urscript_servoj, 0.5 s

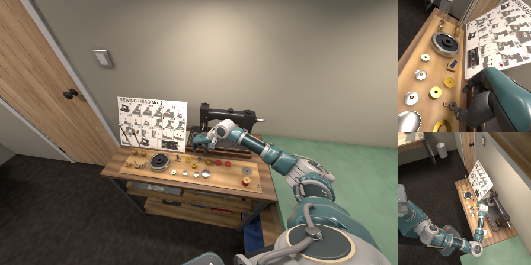R joints 35 52 -40 97 73 -59 -15, 544 -190 78, -4 7 -100, 73 68 2, 20, tips 15 23 124, 15 72 125, 6 43 74, -10 40 66, -21 39 59. Torso joints 727. Base. Head -21 44. Camera 130 -34 653, 68 -25 -69, -35 -94 0
servoj([0.6044, 0.9097, -0.7015, 1.6997, 1.2812, -1.0243, -0.2633])
rq_move(202)
set_thumb([0.015, 0.023, 0.124])
set_index([0.015, 0.072, 0.125])
set_middle([0.006, 0.043, 0.074])
set_ring([-0.010, 0.040, 0.066])
set_little([-0.021, 0.039, 0.059])
set_torso([0.727])
set_base([0.000, 0.000, 0.0000])
set_head([-0.3602, 0.7619])

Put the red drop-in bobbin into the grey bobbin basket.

servoj([0.6336, 0.8565, -0.7388, 1.5775, 1.3937, -1.0634, -0.6712])
rq_move(201)
set_thumb([0.015, 0.022, 0.124])
set_index([0.015, 0.072, 0.126])
set_middle([0.007, 0.043, 0.074])
set_little([-0.021, 0.039, 0.060])
set_base([0.000, 0.000, 0.0002])
